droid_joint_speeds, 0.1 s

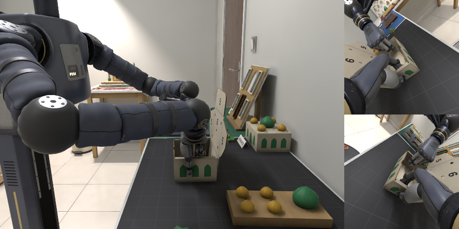R joints 58 42 -73 90 99 -61 -61, 497 -112 42, 3 3 -100, -11 99 3, 9, tips 15 33 124, 22 57 124, 6 57 123, -10 43 54, -22 42 51. L joints 49 33 -62 96 79 -63 -39, 482 43 42, 3 -3 -100, -5 100 -3, 3, tips 16 -38 123, 22 -57 123, 7 -56 122, -10 -44 55, -22 -41 51. Torso joints 678. Base. Camera 532 -797 378, -12 96 -24, 99 11 -2

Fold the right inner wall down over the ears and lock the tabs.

[-0.02, 0.01, 0.00, 0.00, 0.00, 0.01, -0.02, 1.00, 0.000, 0.000, 0.000, 0.000, 0.000, 0.000, 0.000, 0.000, 0.000, 0.000, 0.000, 0.000, 0.000, 0.000, 0.000, 0.00, -0.01, 0.00, 0.00, -0.01, 0.00, 0.01, 1.00, 0.000, 0.000, 0.000, 0.000, 0.000, 0.000, 0.000, 0.000, 0.000, 0.000, 0.000, 0.000, 0.000, 0.000, 0.000, -0.003, 0.000, 0.000, 0.00]
